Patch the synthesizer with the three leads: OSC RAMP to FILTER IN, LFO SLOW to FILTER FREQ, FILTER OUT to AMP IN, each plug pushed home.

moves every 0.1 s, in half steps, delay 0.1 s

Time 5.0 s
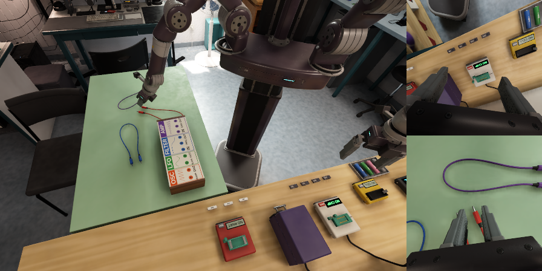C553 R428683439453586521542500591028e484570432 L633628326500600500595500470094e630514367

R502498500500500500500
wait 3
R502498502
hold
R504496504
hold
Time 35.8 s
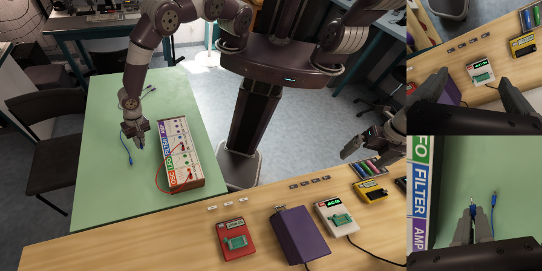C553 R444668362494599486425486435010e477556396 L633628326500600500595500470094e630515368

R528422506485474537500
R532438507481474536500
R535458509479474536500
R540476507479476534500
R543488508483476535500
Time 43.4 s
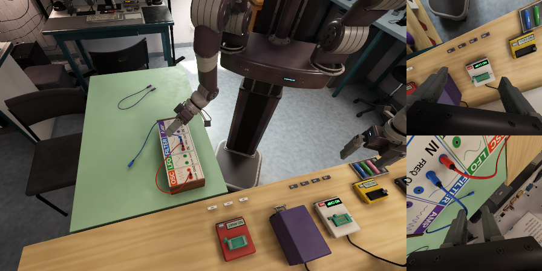C553 R471654366437566460487440421028e507547387 L633628326500600500595500470094e630515368

R448500477466534453500
R448500479466534453500
R448500479468536453500
R449500482476538454500
R451500482486538455500
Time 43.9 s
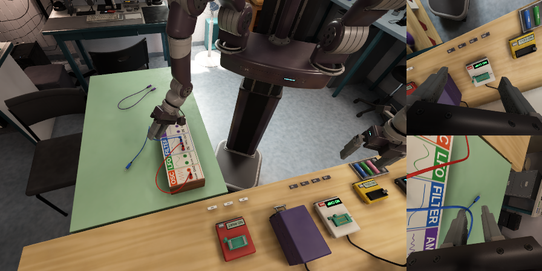C553 R458655361453577457442436449028e496543395 L633628326500600500595500470094e630515368

R455502484496538457500
R457502486505540460500
R459502490511540465500
R463502491511538467500
R469512491511536467500
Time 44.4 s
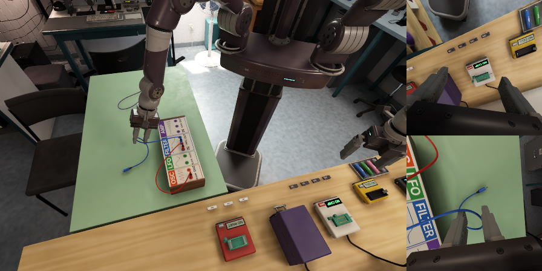C553 R445656356472592473408467479028e486543396 L633628326500600500595500470094e630515368

R470524495513538469500
R472538496510544473500
R473548492504546476500
R471552487491548483500
R469552485479546490500
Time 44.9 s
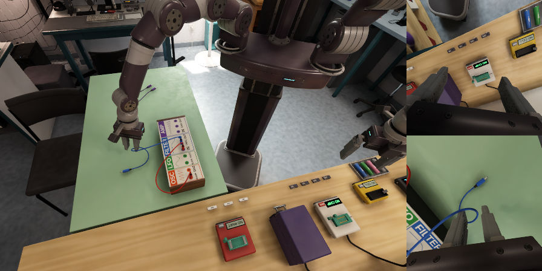C553 R438666354488598486401490512028e480555393 L633628326500600499595500470094e630515368

R473550486472540496500
R479544486472532502500
R485542491478522504500
R492542495486512503500
R496532500
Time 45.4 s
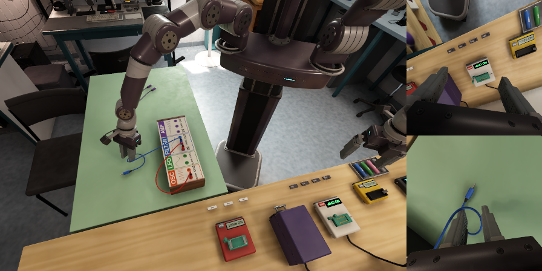C553 R432679350485594470409499542028e475569395 L633628326500600499595500470094e630515368

R498520500496502500500
hold
R502502500498500500500
R502498502
hold
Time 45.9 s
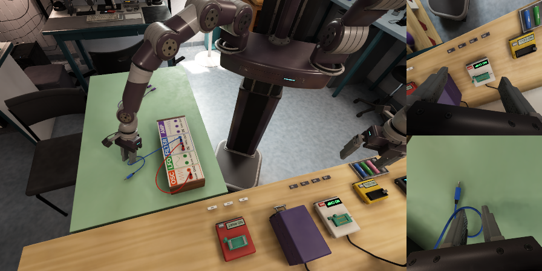C553 R432683350485594468410501544028e475575396 L633628326500600500595500470094e630515368

hold
hold
hold
hold
hold
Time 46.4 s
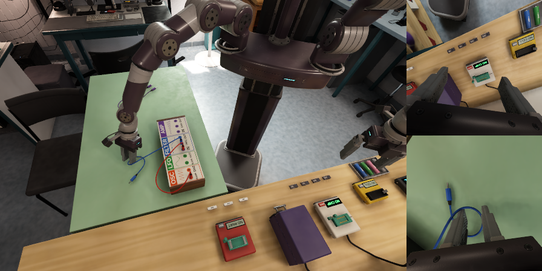C553 R431683350485594468410500544028e475575396 L633628326500600500595500470094e630515368

hold
hold
hold
hold
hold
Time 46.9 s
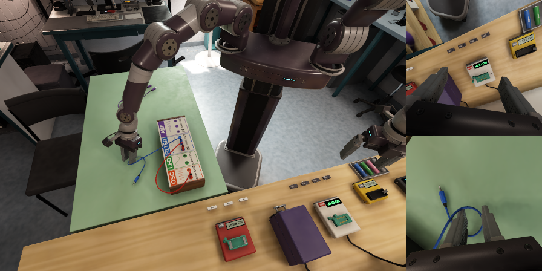C553 R431683350485594468410500544028e475575396 L633628326500600500595500470094e630515368

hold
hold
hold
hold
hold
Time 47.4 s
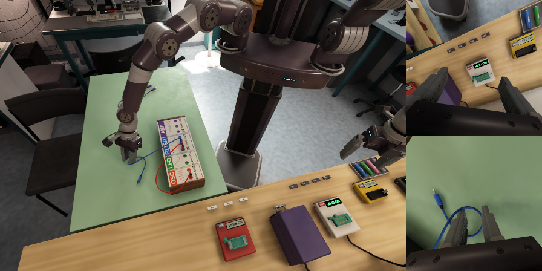C553 R431683350485594468410500544028e475575396 L633628326500600500595500470094e630515368

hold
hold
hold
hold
R503496492500502500500
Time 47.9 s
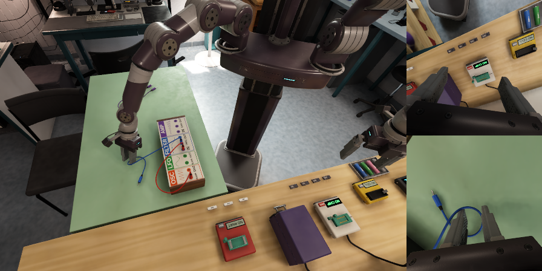C553 R431683350485594468410500544028e475575396 L633628326500600500595500470094e630515368

R506494482500506500500
R511494471502512500500
R512494459502514500500
R512498453502514500500
R514502457502514500500
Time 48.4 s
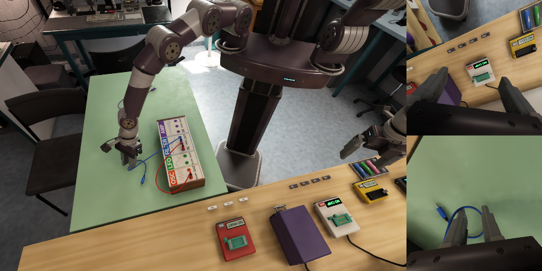C553 R434682341482594471414500552028e478576390 L633628326500600500595500470094e630515368

R511504469500510502500
R506502482500506502500
R503500492
hold
hold
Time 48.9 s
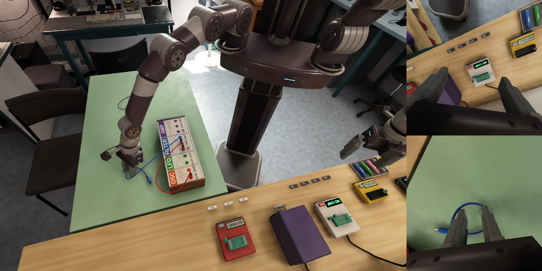C553 R435683336480594472417499556028e480579387 L633628326500600500595500470094e630515368

hold
hold
hold
hold
hold
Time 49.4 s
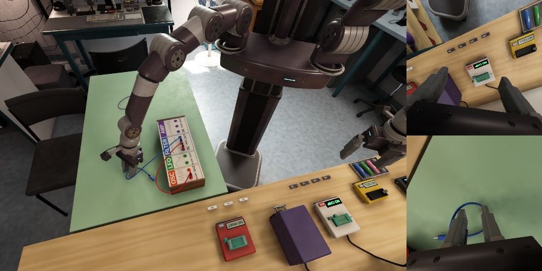C553 R435683336480594472417499556028e480579387 L633628326500600500595500470094e630515368

hold
R502498502
hold
hold
R502504502500500500472
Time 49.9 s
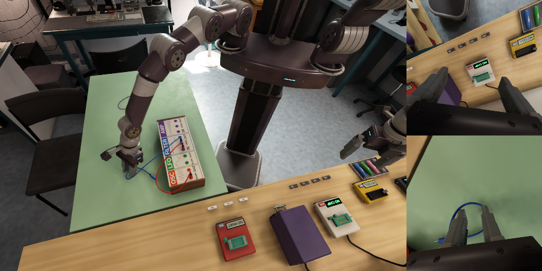C553 R435683336480594472417499556028e480579387 L633628326500600500595500470094e630515368

R502510502
R500516502
R500520502
R502522502
R500518504
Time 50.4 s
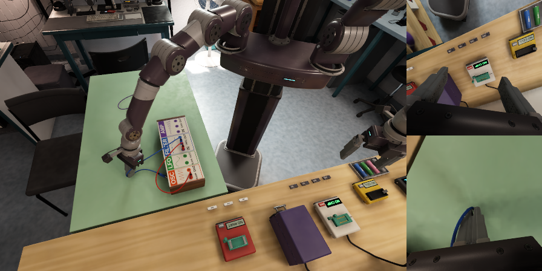C553 R435688336480594472417499556002e481584387 L633628326500600500595500470094e630515368

R491510511
R482506521
R472502528
R465502533
R463502537
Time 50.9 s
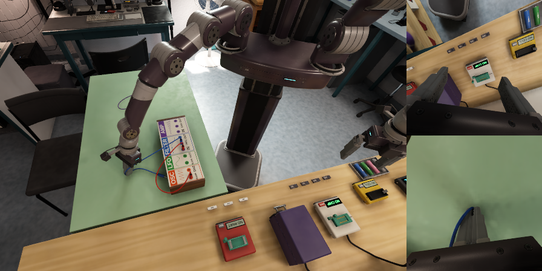C553 R430690340480594472417499556002e479586390 L633628326500600500595500470094e630515368

R461502537500500500500
R461502537
R459500537
R457500534
R453500534
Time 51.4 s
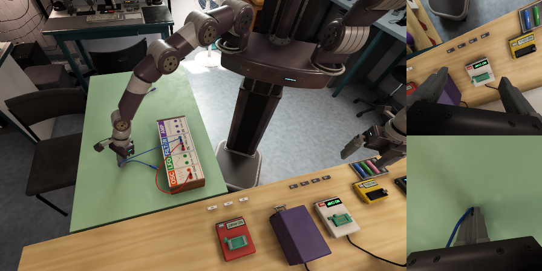C553 R421690350481594471416500555002e473589397 L634628326500600499595500470094e630515368

R453496532
R458488526
R470468518
R481444508
R492432503
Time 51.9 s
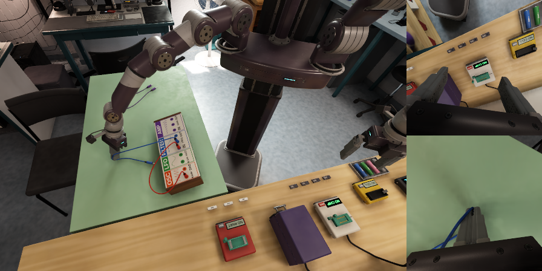C553 R414686356480594472417499555002e470588401 L633628326500600500595500470094e630515368

R494430501
R494442501
R494456501
R494474499
R492488499
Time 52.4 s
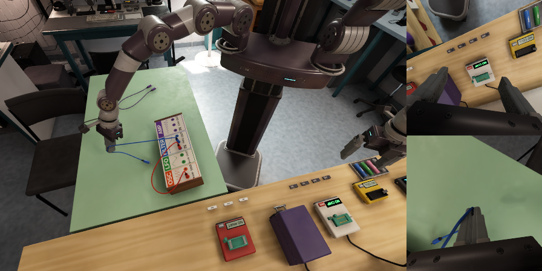C553 R414672356480594472417499555002e469573401 L633628326500600500595500470094e630515368

hold
hold
hold
hold
hold
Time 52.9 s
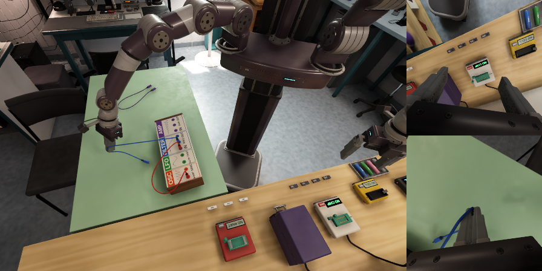C553 R414672356481594472417499555002e469572401 L633628326500600500595500470094e630515368

hold
R494494499
R496494500
R500494500
R504496500
R506496503
R504494502
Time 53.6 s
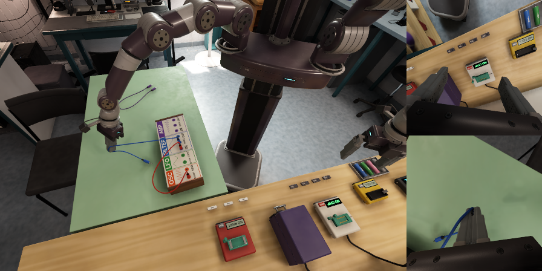C553 R415672357481594472417499555002e469570400 L633628326500600500595500470094e630515368

R502494500
R504496500
R500494504498500500500
R499492510498494500500
R498490520498484500500
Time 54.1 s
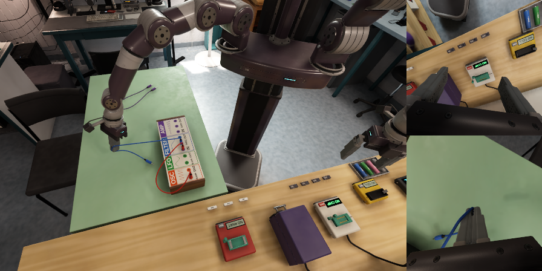C553 R418671357481594472416499555002e470568400 L633628326500600500595500470094e630515368

R497488532498474500500
R499488540500468500500
R498486544500464500500
R500488544500464500500
R500488544500464500500
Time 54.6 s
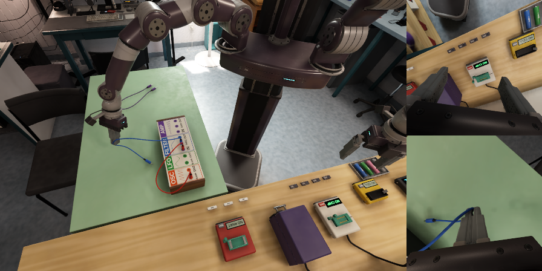C553 R417669366489594467405499530002e466565409 L633628326500600500595500470094e630515368

R502488546500464500500
R502486546500464500500
R504488547500462500500
R504488545500462498500
R504488545500464498500
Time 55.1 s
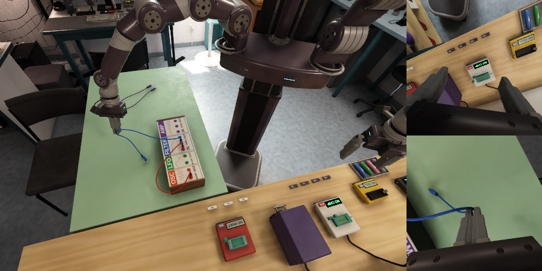C553 R417667377499594466400499500002e464563415 L633628326500600500595500470094e630515368

R504488545500466500500
R505490535500474500500
R504494524500482500500
R503496512
hold
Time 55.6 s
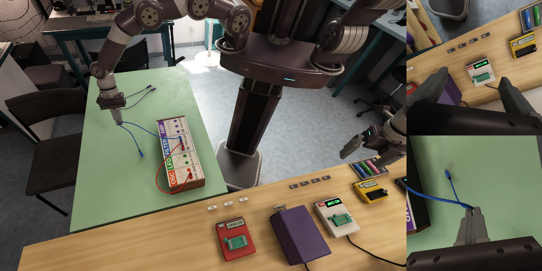C553 R418665387509594467404500474002e462564421 L633628326500600500595500470094e630515368

hold
hold
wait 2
R504496500
hold
hold
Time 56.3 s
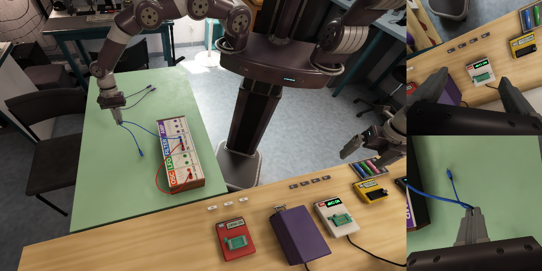C553 R418665387509594467404500473002e462563421 L633628326500600500595500470094e630515368

R504498502
hold
hold
R502498502500500500526
hold
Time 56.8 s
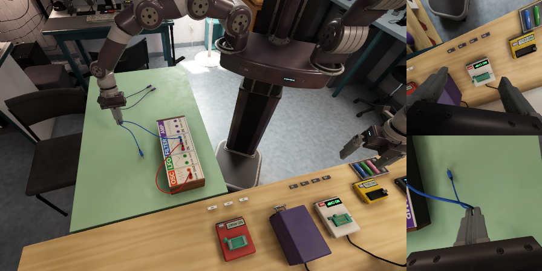C553 R418665387509594467404500473002e462563421 L633628326500600500595500470094e630515368

hold
hold
R502496500
R502486500
R504476500
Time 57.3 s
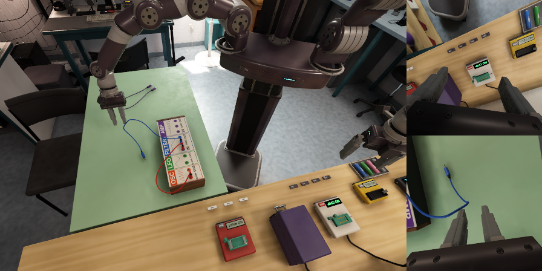C553 R418664387509594467404500473028e462563421 L633628326500600500595500470094e630515368

R504464502
R502458502
R502460502
R502470500
R502482500
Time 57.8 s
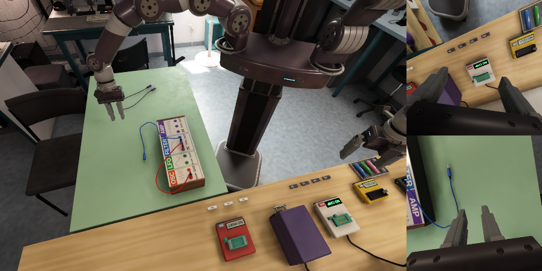C553 R418656387509594467404500473028e463555422 L633628326500600500595500470094e630515368

hold
hold
hold
R513506493
R524514480500498500500
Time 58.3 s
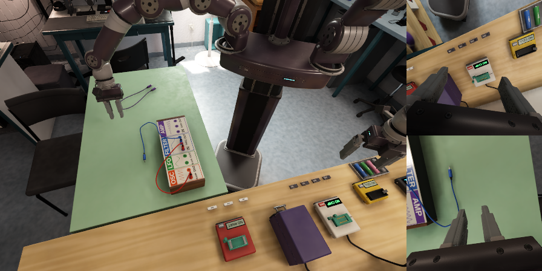C553 R419655386509594467404500473028e463555421 L633628326500600500595500470094e630515368

R541528463
R557542447498500502500e511506461 Le500500502
R572552434
R576556428496502500500
R572560434
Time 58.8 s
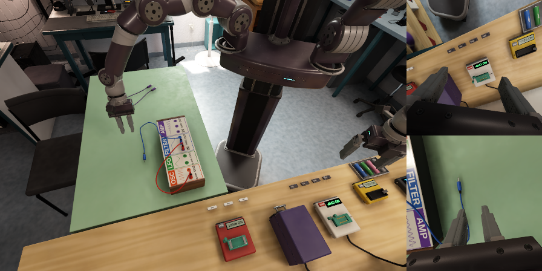C553 R431665374509594466404499472028e466557413 L633628326500600500595500470094e630515368

R563560443496500500500
R543554462
R526548478
R513534491
R504520498498500500500
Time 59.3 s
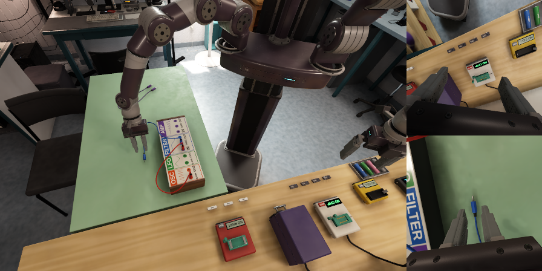C553 R444680362510593465404500473028e470568403 L633628326500600500595500470094e630515368

R502508500
hold
hold
hold
R502510498500502500500
R502522496500504500500
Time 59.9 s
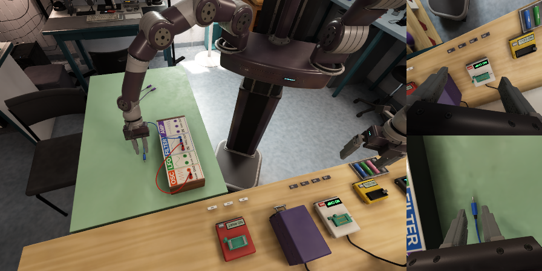C553 R444683362510593464404500473028e470571403 L633628326500600500595500470094e630515368

R504530496500504500500
R502530496
R504524500
R502514502
hold
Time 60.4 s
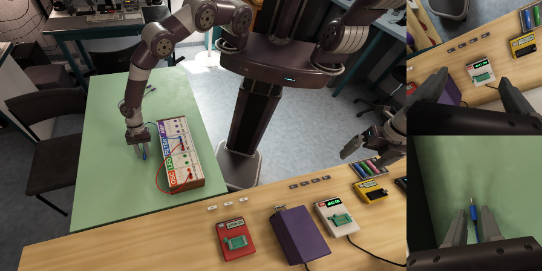C553 R444690361509593464403500475028e471578402 L633628326500600500595500470094e630515368

R502500502
hold
R502498500500500500472
hold
hold
R502498502
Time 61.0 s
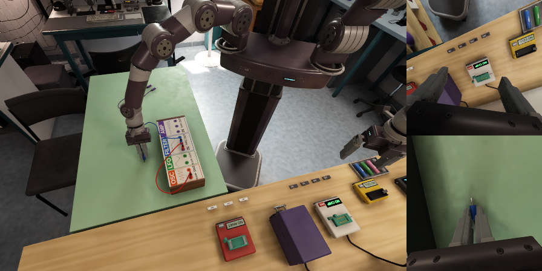C553 R444690361509593464403500475011e471579402 L633628326500600500595500470094e630515368

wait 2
R502490502
R504476502502498502500
R508458503507490507500
R514442505515480511500
R520434506523472518500
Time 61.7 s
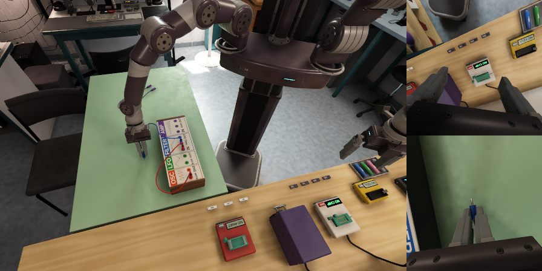C553 R445683361507595469405497468011e472569400 L633628326500600500595500470094e630515368

R524432506526466522500
R524432506526462524500
R522432506522462526500
R524428502510462529500
R524424498497460532500
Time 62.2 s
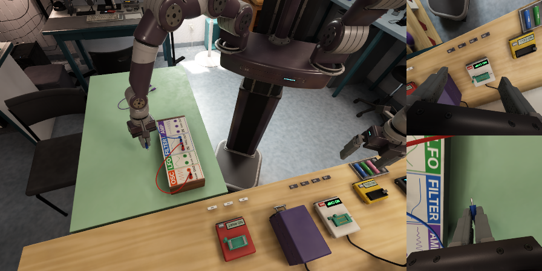C553 R450667362494599487421487440011e480552394 L633628326500600500595500470094e630515368

R533430495487458537500
R539444491481460538500
R545466488477460538500
R551484486479460538500
R553492487484460541500
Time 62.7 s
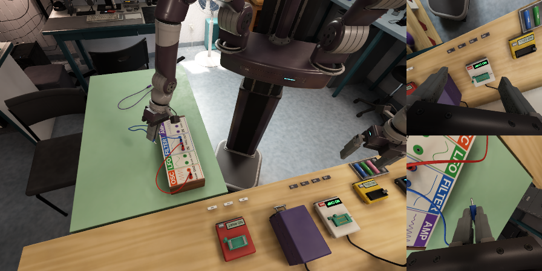C553 R460653359469589465458455422011e492536396 L633628326500600500595500470094e630515368

R555494489490460543500
R559494489500460546500
R563494491510462551500
R567494494517464554500
R569496494521464556500
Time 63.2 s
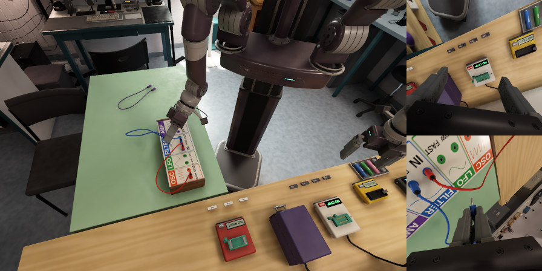C553 R476651356451572450510448415011e505540389 L633628326500600500595500470094e630515368

R571502494523464560500
R571508492521466562500
R569520490517470560500
R561530487513474555500
R541534485510480545500
